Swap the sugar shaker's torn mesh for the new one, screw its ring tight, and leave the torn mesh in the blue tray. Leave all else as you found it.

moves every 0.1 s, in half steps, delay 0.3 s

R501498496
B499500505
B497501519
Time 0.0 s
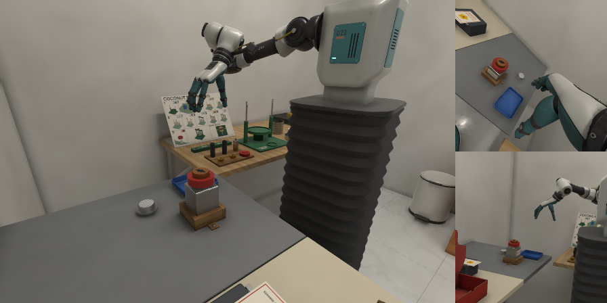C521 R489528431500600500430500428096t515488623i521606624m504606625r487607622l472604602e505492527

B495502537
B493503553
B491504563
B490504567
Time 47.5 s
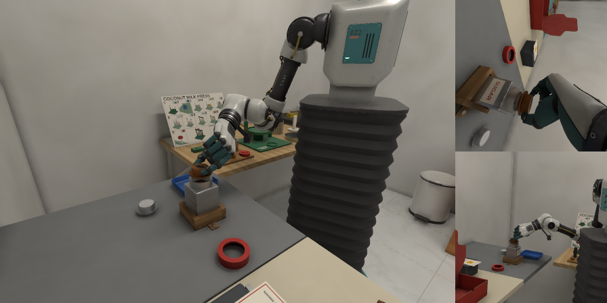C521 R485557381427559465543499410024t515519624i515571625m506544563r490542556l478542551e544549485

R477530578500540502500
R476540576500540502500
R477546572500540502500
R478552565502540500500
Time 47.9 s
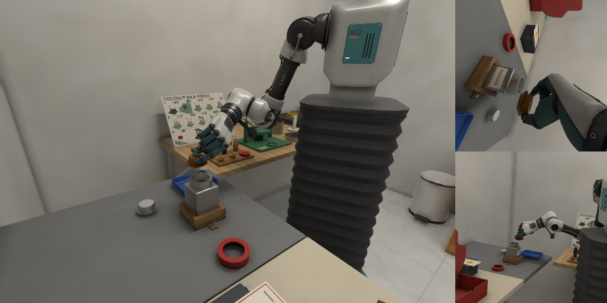C521 R481556393421559481523499403024t515519624i515571625m506544563r490542556l478542551e545547493

R479560561502540500500
R482562554500538500500
R487560545500536500500
R490550533500528500500
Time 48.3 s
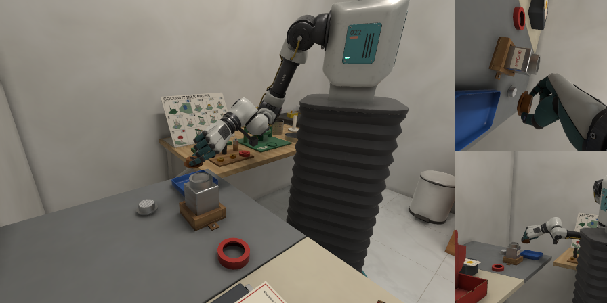C521 R476565408419559503496499400024t515519624i515571625m506544563r490542556l478542551e549545501

R494540520500522502500
R496524509
R498510502502506500500
hold
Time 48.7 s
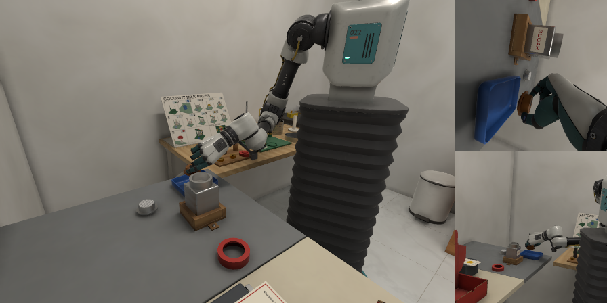C521 R473577419422559522473500404024t515519624i515571625m506544563r490542556l478542551e553546501

hold
hold
R502508500
R504520499
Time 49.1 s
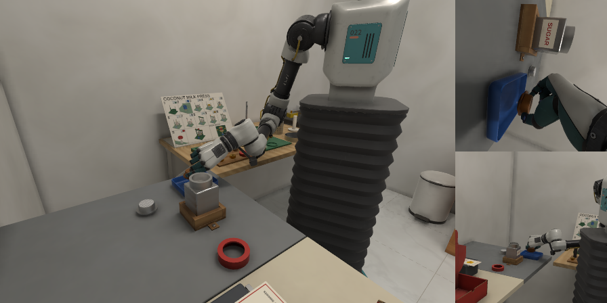C521 R472581420423559527467500405024t515519624i515571625m506544563r490542556l478542551e554547499

R502530502
R502530500498500502500
R500522500
R502514498500500500500
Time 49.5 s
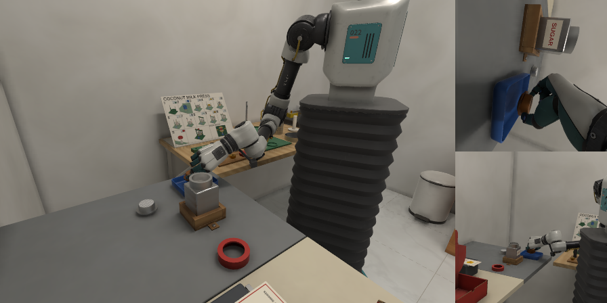C521 R472583420424559527467500406024t515519624i515571625m506544563r490542556l478542551e554547499

R502506498
hold
hold
hold
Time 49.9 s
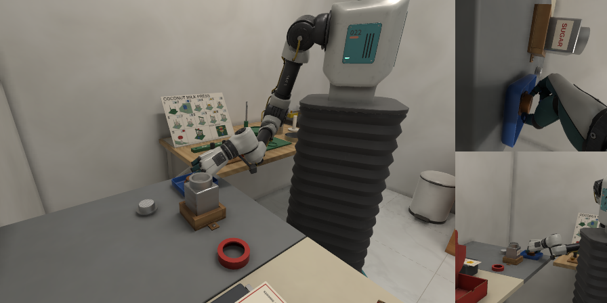C521 R472588421423558527467500406024t515519624i515571625m506544563r490542556l478542551e555547498

R502496498t500506499i501494499r500501500
R502494498t501500500i500499500r500500499
Rt500498500i500502500r500499500
R500492498t500496500i500504500r500499500
R500480500t500490500i500512500m500499503r500499502l500499501
R500464498500498500500t500489500i500513500m500500506r500501504l501497503
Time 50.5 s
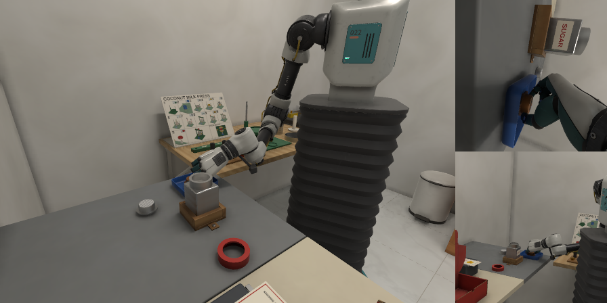C521 R472588421423558527467500406025t515518624i515572625m506544563r490542556l478542551e555547498

R496446491500488500500t500493500m500500506r500499505l501498505
R488432478500478502500m500500506
R475432458500466502500m500500505r500499506l500500502
R461444438500462502500l500500502
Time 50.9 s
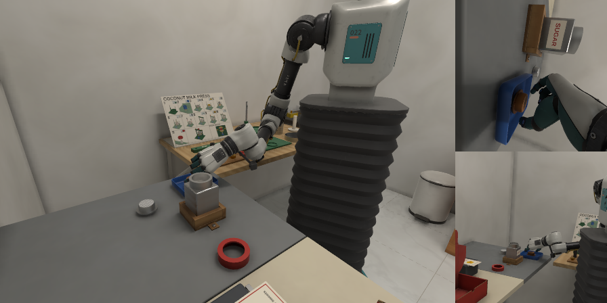C521 R472583420423559526468500405041t515508624i515585625m506544568r490541559l478540553e555547499

R452462424500460502500m500500502r500501503
R450476420500458502500r500500502l500500502
R447488419500458502500r500500501
R446496423498460502500l501500502
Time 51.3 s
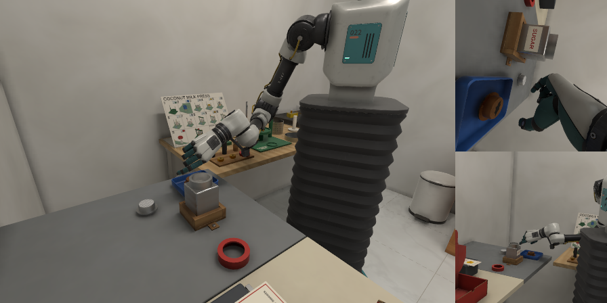C521 R466572411419558508490499400043t515507624i515587625m506544573r490540565l478539557e544543502

R449508428498462502500
R456520441500466502500
R467524458500472500500
R479524474500480500500
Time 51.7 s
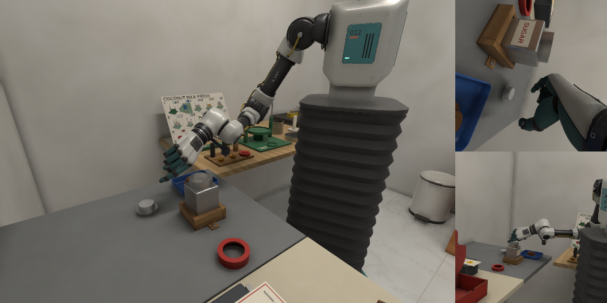C521 R456570395419556485518500402043t515507624i515587625m506544574r490540566l479539559e532542493

R492516489500488500500
hold
hold
hold
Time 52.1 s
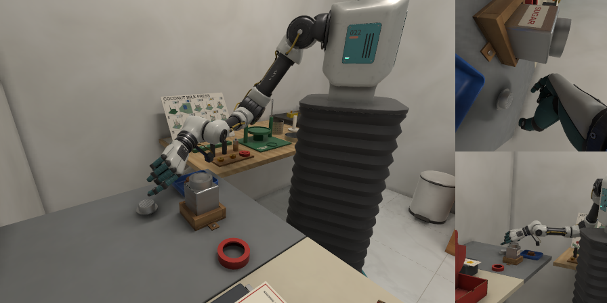C521 R449575386422556472534500406043t515507624i515587625m506544574r490540566l479539559e526540485

hold
hold
hold
R502498502
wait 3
